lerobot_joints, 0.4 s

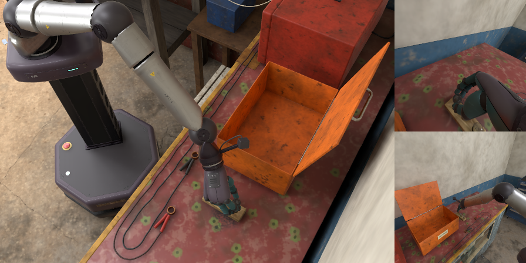R joints -51 72 -13 58 -44 22 115, 627 485 83, 13 39 -91, 95 -32 0, 18, tips 15 29 125, 24 62 125, 6 62 125, -10 41 57, -21 42 51. Torso joints 765. Camera 1017 353 1137, -52 6 -85, 20 98 -5
{"j1.pos": -51.1, "j2.pos": 72.4, "j3.pos": -12.5, "j4.pos": 57.6, "j5.pos": -43.8, "j6.pos": 21.9, "j7.pos": 115.0, "grip.pos": 19, "thumb_x.pos": 14.6, "thumb_y.pos": 29.1, "thumb_z.pos": 124.5, "index_x.pos": 24.2, "index_y.pos": 62.1, "index_z.pos": 125.5, "middle_x.pos": 6.4, "middle_y.pos": 62.1, "middle_z.pos": 125.1, "ring_x.pos": -10.0, "ring_y.pos": 41.0, "ring_z.pos": 56.9, "little_x.pos": -21.5, "little_y.pos": 41.7, "little_z.pos": 51.2, "t1.pos": 764.8}

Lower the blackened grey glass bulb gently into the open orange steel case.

{"j1.pos": -51.6, "j2.pos": 70.7, "j3.pos": -12.2, "j4.pos": 58.6, "j5.pos": -43.5, "j6.pos": 22.8, "j7.pos": 114.6, "grip.pos": 3, "thumb_x.pos": 16.6, "thumb_y.pos": 40.1, "thumb_z.pos": 121.5, "index_x.pos": 23.3, "index_y.pos": 56.6, "index_z.pos": 124.5, "middle_x.pos": 6.3, "middle_y.pos": 58.7, "middle_z.pos": 123.9, "ring_x.pos": -10.0, "ring_y.pos": 43.0, "ring_z.pos": 55.9, "little_x.pos": -21.0, "little_y.pos": 41.8, "little_z.pos": 50.7, "t1.pos": 764.9}
